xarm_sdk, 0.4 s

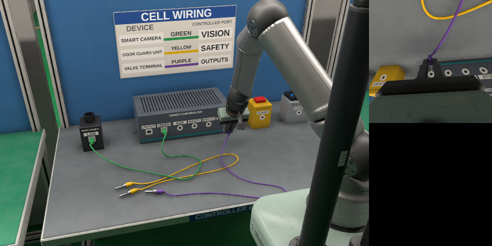R 586 105 864, 43 0 -90, 0 100 0, 14. Base. Camera -516 529 1558, 85 -19 -49, -23 -97 -1
arm.set_servo_cartesian([585.9, 104.8, 863.8, 179.8, 25.3, 179.9])
arm.set_gripper_position(108)
base.move(0.0, 0.0, 0.0)

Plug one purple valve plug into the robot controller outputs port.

arm.set_servo_cartesian([614.2, 101.7, 863.6, 179.8, 25.3, 179.9])
arm.set_gripper_position(0)
base.move(0.0, 0.1, 0.0)
